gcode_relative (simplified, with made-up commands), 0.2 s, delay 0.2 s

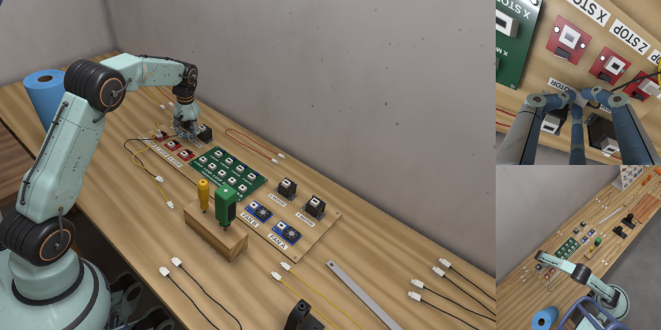R 535 145 901, 1 0 -100, 1 100 0, 14, tips 0 -13 144, 14 5 145, -15 7 146. Base. Camera -56 -659 1679, 55 47 -69, 68 -73 4

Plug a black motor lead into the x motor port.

G91 G1 X-17.6 Y-16.5 Z14.5 A0.0 B0.0 C0.0 S0.0
